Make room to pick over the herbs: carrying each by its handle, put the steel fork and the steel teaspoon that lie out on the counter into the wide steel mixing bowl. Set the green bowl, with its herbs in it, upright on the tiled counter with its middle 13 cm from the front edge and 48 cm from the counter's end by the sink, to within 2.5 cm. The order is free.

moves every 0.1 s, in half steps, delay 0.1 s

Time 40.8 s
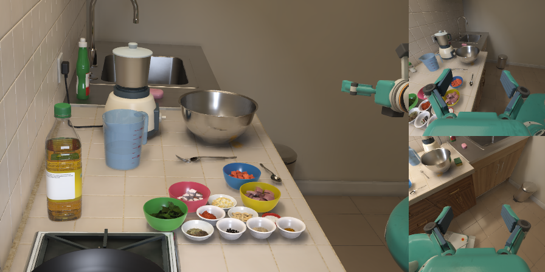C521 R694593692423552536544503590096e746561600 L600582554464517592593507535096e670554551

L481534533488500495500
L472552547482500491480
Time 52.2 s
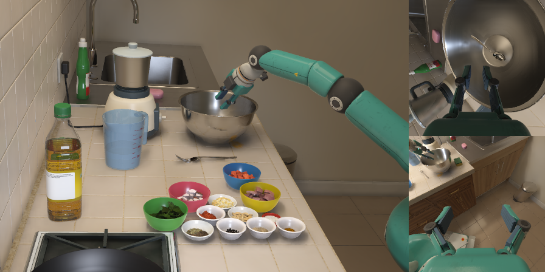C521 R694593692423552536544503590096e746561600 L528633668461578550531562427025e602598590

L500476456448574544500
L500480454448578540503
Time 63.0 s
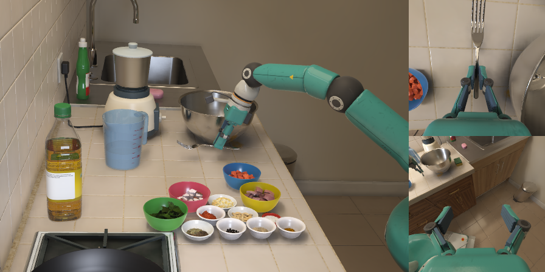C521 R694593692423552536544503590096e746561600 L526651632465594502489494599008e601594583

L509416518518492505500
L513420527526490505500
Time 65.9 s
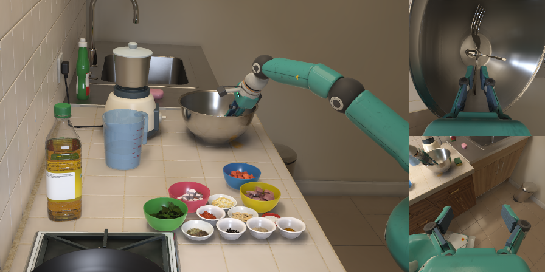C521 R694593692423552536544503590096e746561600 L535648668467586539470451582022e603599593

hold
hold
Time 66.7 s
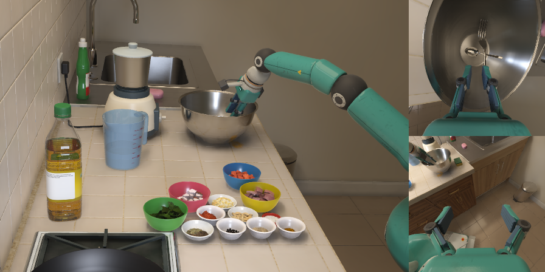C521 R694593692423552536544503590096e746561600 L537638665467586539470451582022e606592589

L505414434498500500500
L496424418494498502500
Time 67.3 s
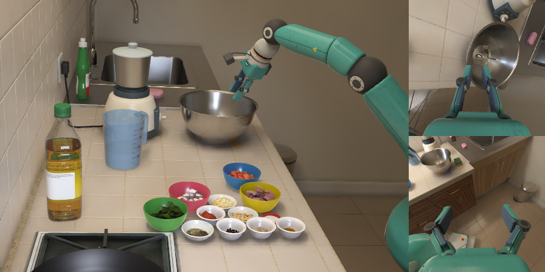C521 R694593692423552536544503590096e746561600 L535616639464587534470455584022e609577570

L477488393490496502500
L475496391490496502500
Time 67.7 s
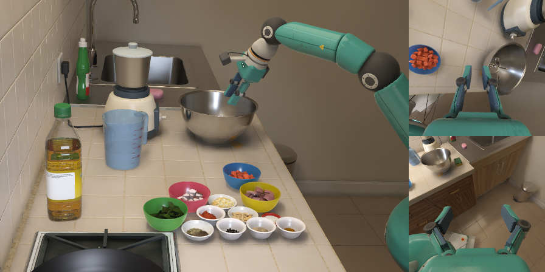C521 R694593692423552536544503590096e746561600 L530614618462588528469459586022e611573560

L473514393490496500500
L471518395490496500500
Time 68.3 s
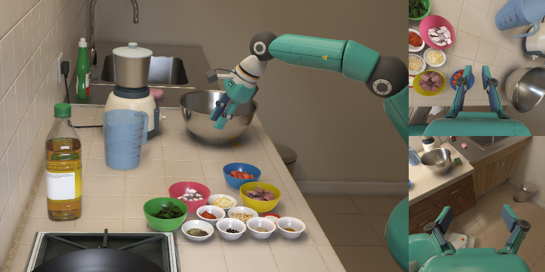C521 R694593692423552536544503590096e746561600 L520621581460590516465469589022e610573545

L472532399490496498500
L472536399490498498500
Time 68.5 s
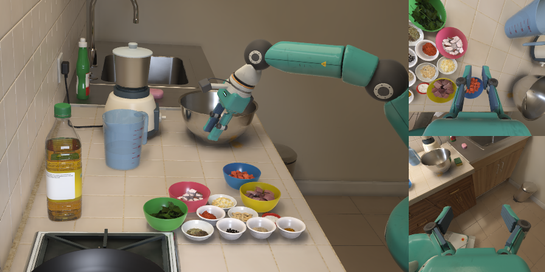C521 R694593692423552536544503590096e746561600 L516625569461591512464473589022e608575542

L470538401492498498500
L468538401492496498500
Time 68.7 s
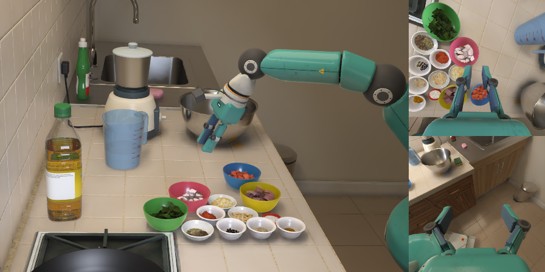C521 R694593692423552536544503590096e746561600 L513629558461592509463476590022e605578539

L470540401492496498500
L470544403492498496500
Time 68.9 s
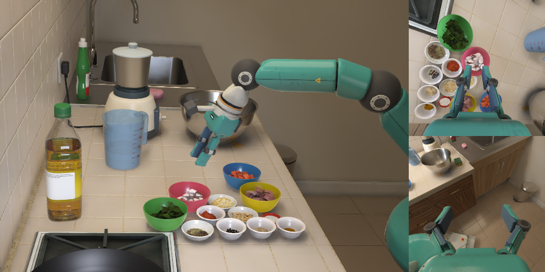C521 R694593692423552536544503590096e746561600 L509634548462592506461479590022e602581536

L470548407492498498500
L472548417
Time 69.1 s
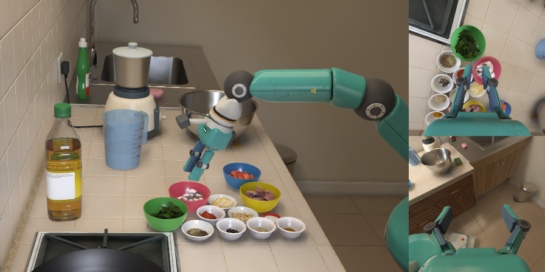C521 R694593692423552536544503590096e746561600 L506639537463593503461482590022e598586534

L477542429498498500500
L484532449
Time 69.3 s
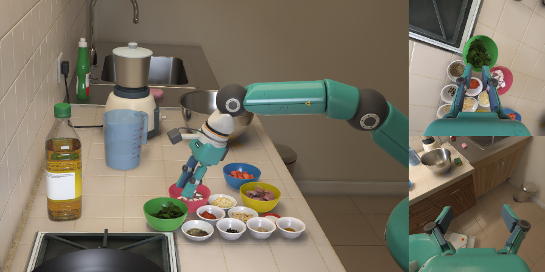C521 R694593692423552536544503590096e746561600 L503644529463593501460483590022e595591531

L491524470
L495512488
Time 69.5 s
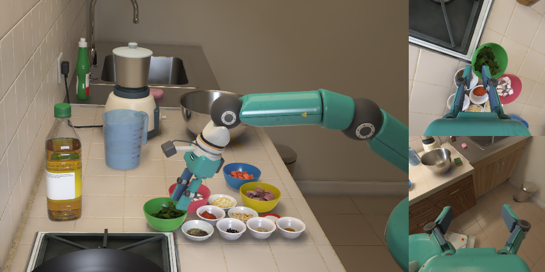C521 R694593692423552536544503590096e746561600 L502647525463593501460483590022e594593530

hold
hold
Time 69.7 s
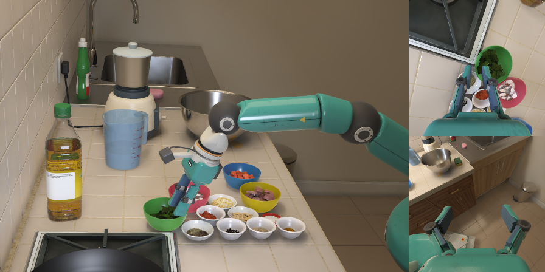C521 R694593692423552536544503590096e746561600 L501649523463593501460483590022e594594530

L500508500
L498518500
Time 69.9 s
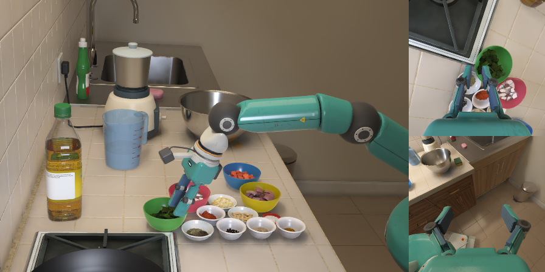C521 R694593692423552536544503590096e746561600 L501649523463593501460483590022e594594530

L496528500
L494532500
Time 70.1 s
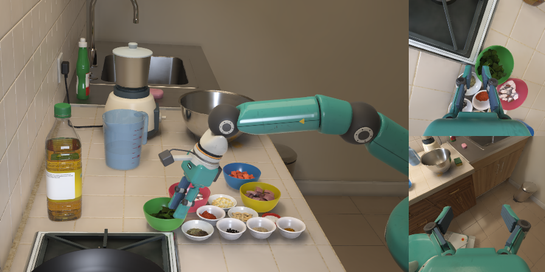C521 R694593692423552536544503590096e746561600 L500652523463593501460483590022e593595530

L496528500
L496518500
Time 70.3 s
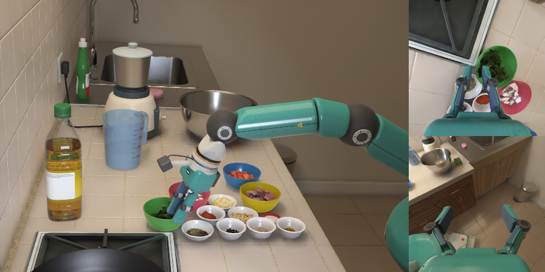C521 R694593692423552536544503590096e746561600 L500656523463593501460483590022e593596529

L498508500
hold
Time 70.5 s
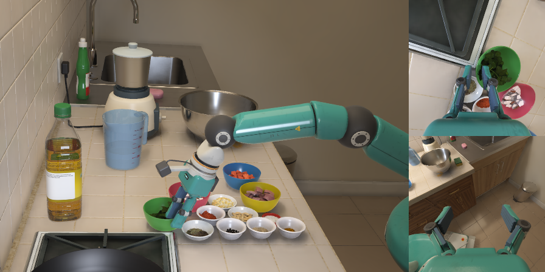C521 R694593692423552536544503590096e746561600 L499657523463593501460483590022e592597529

hold
L500498500500500500478
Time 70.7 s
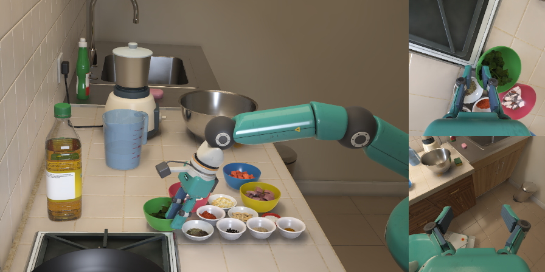C521 R694593692423552536544503590096e746561600 L499657523463593501460483590022e592597529

hold
hold
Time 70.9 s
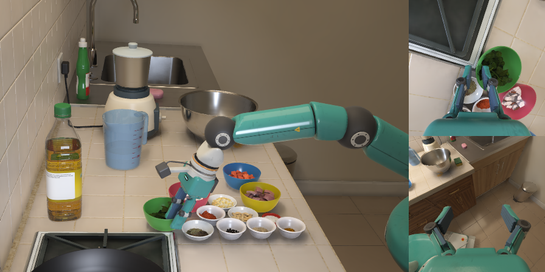C521 R694593692423552536544503590096e746561600 L499657523463593501460483590021e592597529

hold
hold
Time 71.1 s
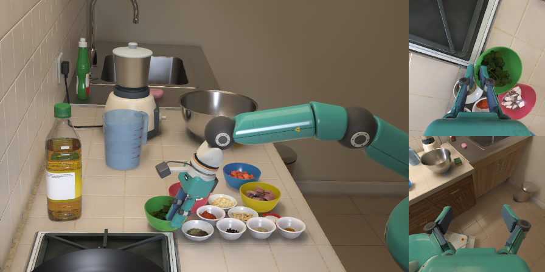C521 R694593692423552536544503590096e746561600 L499657523463593501460483590004e592597529

hold
hold
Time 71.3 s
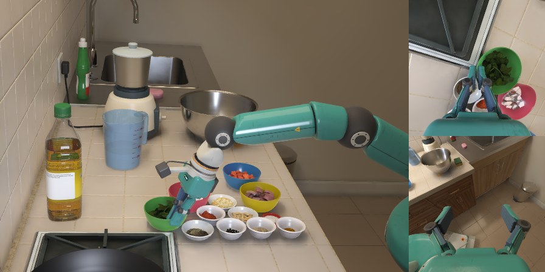C521 R694593692423552536544503590096e746561600 L499657523463593501460483590003e592597529

hold
L502484500
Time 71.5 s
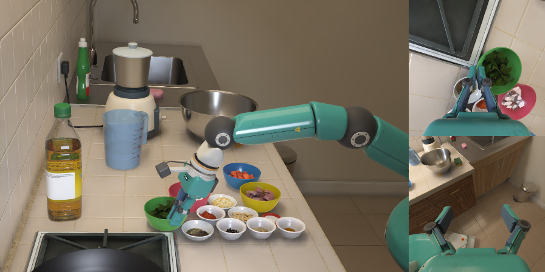C521 R694593692423552536544503590096e746561600 L499657523463593501460483590003e592597529

L502468502
L506444510
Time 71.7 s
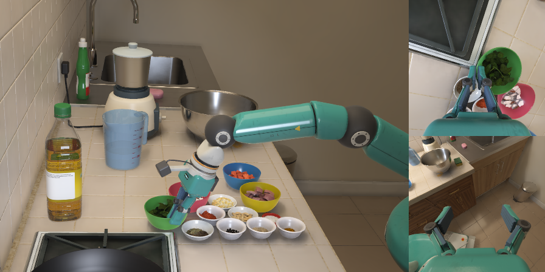C521 R694593692423552536544503590096e746561600 L500654523463593501460483590003e593596530

L513426521
L522418539
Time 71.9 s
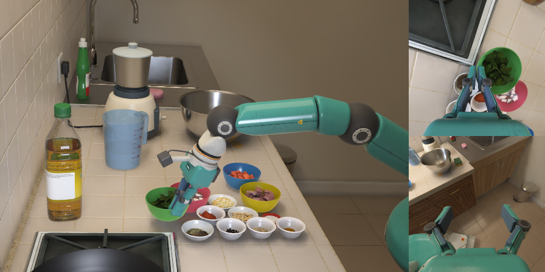C521 R694593692423552536544503590096e746561600 L501647526463593501460483590003e594593531

L532422557500498500500
L541436572500496500500
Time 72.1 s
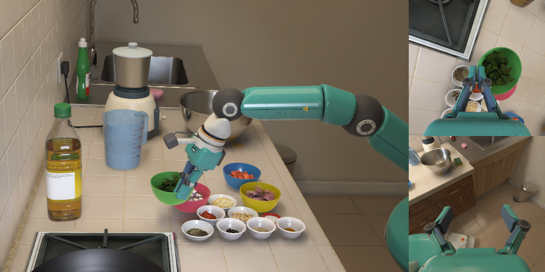C521 R694593692423552536544503590096e746561600 L504639531463593501459483590003e598587533

L547450580500496500500
L550466584500494500500
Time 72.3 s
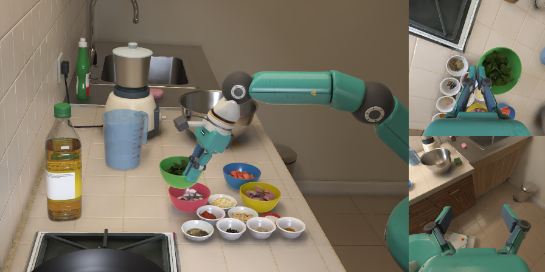C521 R694593692423552536544503590096e746561600 L509633540462593500458483589003e603581536

L550476588500494500500
L552484590502494498500
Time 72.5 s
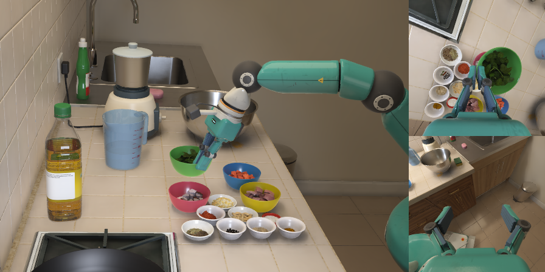C521 R694593692423552536544503590096e746561600 L513631547462593499456483588003e605578537

L554490592502492498500
L552498592500492500500
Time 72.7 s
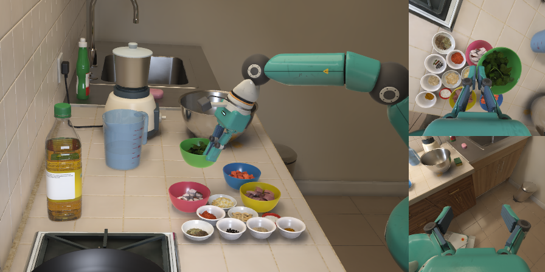C521 R694593692423552536544503590096e746561600 L521630559463593498453483587003e611572540

L552504590500492500500
L552508590502492500500
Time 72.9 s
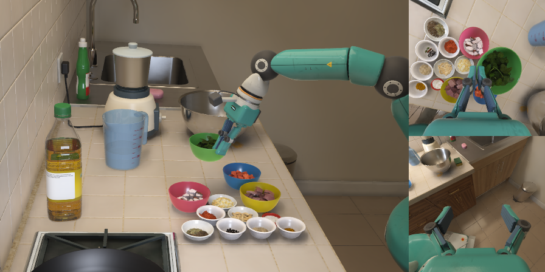C521 R694593692423552536544503590096e746561600 L527631569462593496450483585003e614570543

L552510590502494500500
L552516590500494498500
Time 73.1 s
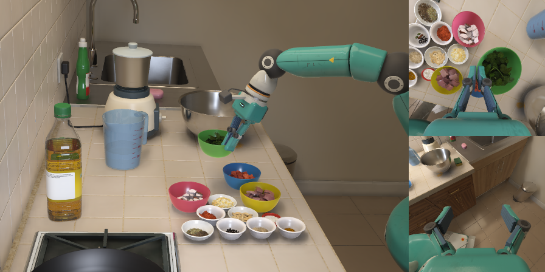C521 R694593692423552536544503590096e746561600 L532632579462592496448483584003e616568545

L552520588500492498500
L550524588
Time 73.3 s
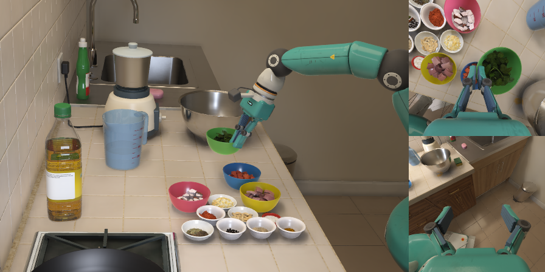C521 R694593692423552536544503590096e746561600 L538634589463593494446483582003e616568549

L550528588502494500500
L550534584502494500500
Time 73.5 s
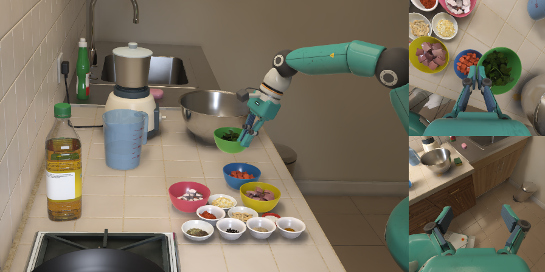C521 R694593692423552536544503590096e746561600 L544637598463593494444483581003e616568554

L545538578500496500500
L537540564
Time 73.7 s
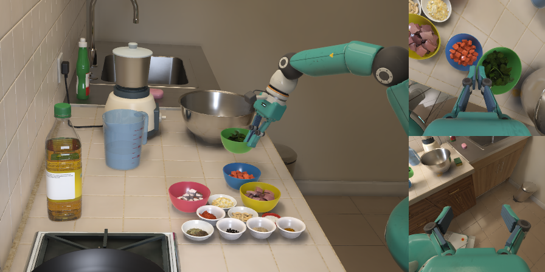C521 R694593692423552536544503590096e746561600 L549642607463593493443483580003e616569559

L528540549
L519534529
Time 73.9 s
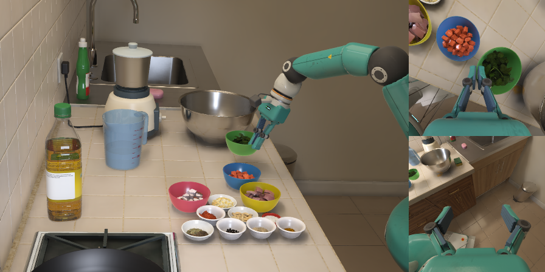C521 R694593692423552536544503590096e746561600 L551645612463593493442483580003e616570561

L511524514502500500500
hold
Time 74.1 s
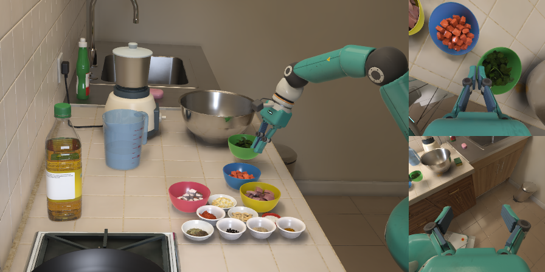C521 R694593692423552536544503590096e746561600 L553650615463593493442483580003e615571564

hold
L500498498
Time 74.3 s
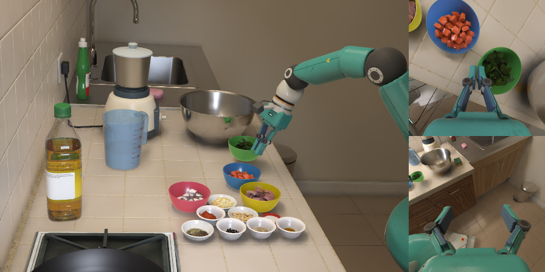C521 R694593692423552536544503590096e746561600 L553650614463593493442483580003e615571564

L500498500
L500500500
L500508500
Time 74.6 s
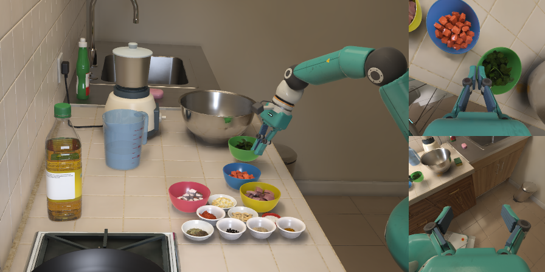C521 R694593692423552536544503590096e746561600 L553650614463593493442483580003e615571564

L500518500
L500524500
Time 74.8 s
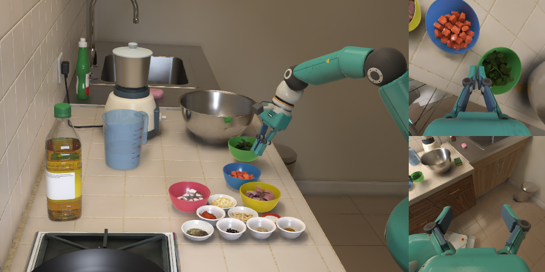C521 R694593692423552536544503590096e746561600 L553652615463593493442483580003e614572565

L500524500
L500520500
